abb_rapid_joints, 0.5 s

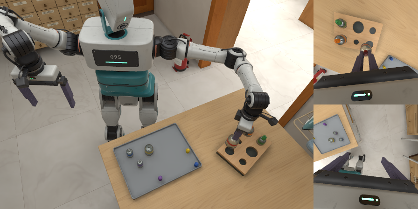R joints 145 28 -118 79 135 -102 44, 439 -178 1230, 0 0 -100, 0 -100 0, 128. L joints 80 83 -68 84 -92 102 -114, 401 560 985, -1 -1 -100, 91 -42 0, 17. Torso joints 363. Base. Camera 918 208 1871, -61 -2 -80, -4 100 1
T_ROB_R: MoveAbsJ [144.9,27.9,-117.7,79.0,135.4,-101.9,44.0], vmax, fine, tool0;
T_ROB_R: g_MoveTo 128.0;
T_ROB_L: MoveAbsJ [80.0,82.7,-68.3,84.0,-92.1,101.9,-114.1], vmax, fine, tool0;
T_ROB_L: g_MoveTo 17.2;
Set_torso [362.9];
Set_base [0.0,0.0,0.0];

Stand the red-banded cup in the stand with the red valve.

T_ROB_L: MoveAbsJ [86.5,73.8,-71.4,54.2,-100.1,101.7,-135.9], vmax, fine, tool0;
T_ROB_L: g_MoveTo 0.0;
Set_base [-0.1,0.0,0.0];
